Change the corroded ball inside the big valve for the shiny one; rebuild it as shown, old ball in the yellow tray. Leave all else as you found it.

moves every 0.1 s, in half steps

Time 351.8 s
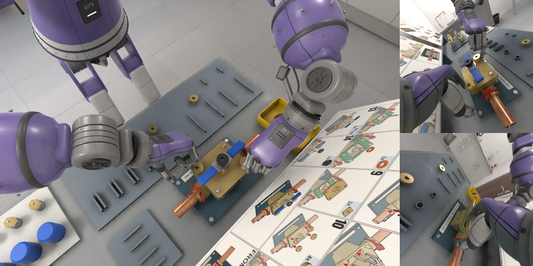C562 R491629295528592471573500569033t515514625i516581625m507544574r490540566e391570281 L534629301501600499573500569034t515486624i513417625m506456574r490460566e535566385

R529500464 L469502531
R534500483i498491500 L465502515i504512501
R532500510i499487500 L470500489i503515501
R516500539i500490500e518498500 L485500460i502512500
R493500553i500498500 L507500447i500504500
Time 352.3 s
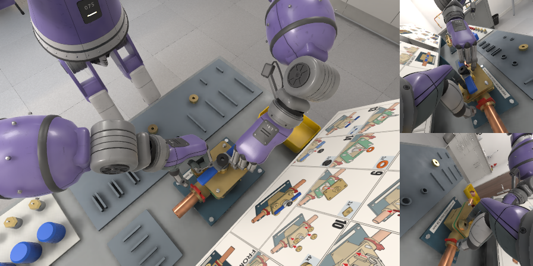C562 R498629295528591470573500569031t515514625i515577625m507544574r490540566e397570281 L527629301500600500573500568031t515486624i516424626m506456574r490460566e536566386

R465500527i501502500 L534500471i499498500
R449502494 L547502507i499496500
R469500472i500502500 L531500528
R498500466 L503500535
R521500465 L482502535i500499500e528492547
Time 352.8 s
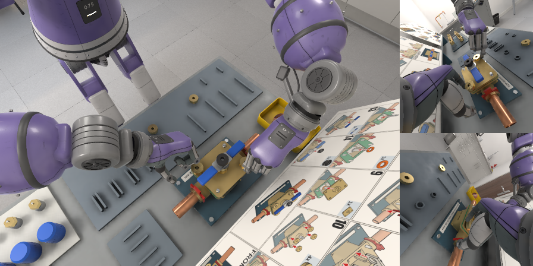C562 R491630295528592471573500569033t515514625i516581625m507544574r490540566e391569281 L534629301501600500573500569034t515486624i513418625m506456574r490460566e535567385

R529498464 L471504533i502503500e522490541
R534500483i498492500 L464502516i504511500
R534500507i499488500 L467500492i504515500
R520498529i500491500 L480498471i502512500
R505494534i500499500 L495494463i500504500
